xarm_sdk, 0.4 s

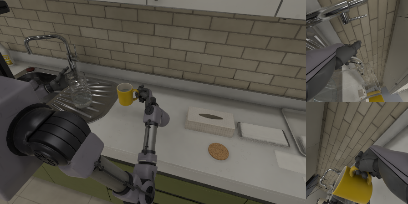R 535 -179 204, 9 99 6, 100 -9 -4, 0, tips 33 83 83, 20 29 90, 5 25 82, -11 37 56, -27 36 55. L 571 238 170, 8 -95 32, -100 -6 5, 0, tips 64 -96 79, 24 -80 105, 5 -84 111, -14 -78 106, -33 -69 91. Base. Camera -142 -493 749, 73 22 -64, 31 -95 3
right.set_servo_cartesian([535.2, -179.0, 203.7, -31.1, -85.8, -64.2])
right.set_gripper_position(0)
right.move_thumb(33.2, 83.4, 83.3)
right.move_index(19.7, 28.8, 89.9)
right.move_middle(5.0, 25.3, 81.9)
right.move_ring(-11.2, 36.7, 56.4)
right.move_little(-26.8, 35.9, 54.9)
left.set_servo_cartesian([570.6, 237.9, 169.9, 9.4, -71.2, 84.7])
left.set_gripper_position(0)
left.move_thumb(64.2, -95.5, 79.4)
left.move_index(24.1, -80.2, 105.0)
left.move_middle(5.0, -83.9, 111.0)
left.move_ring(-13.9, -78.0, 106.0)
left.move_little(-32.9, -68.5, 91.4)
base.move(0.0, 0.0, 0.0)

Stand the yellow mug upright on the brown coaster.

right.set_servo_cartesian([535.6, -179.1, 204.7, -32.2, -85.5, -63.2])
right.move_thumb(29.6, 78.0, 90.1)
right.move_index(19.7, 27.4, 82.8)
right.move_middle(5.0, 26.1, 75.9)
right.move_ring(-11.3, 34.9, 60.4)
right.move_little(-27.1, 35.9, 54.8)
left.set_servo_cartesian([571.0, 237.8, 170.2, 9.3, -71.2, 84.8])
left.move_thumb(64.0, -96.1, 79.3)
left.move_index(24.3, -80.9, 105.0)
left.move_middle(5.0, -84.0, 111.0)
left.move_ring(-13.8, -77.9, 105.4)
left.move_little(-32.9, -68.6, 91.5)
base.move(0.0, 0.1, 0.0)
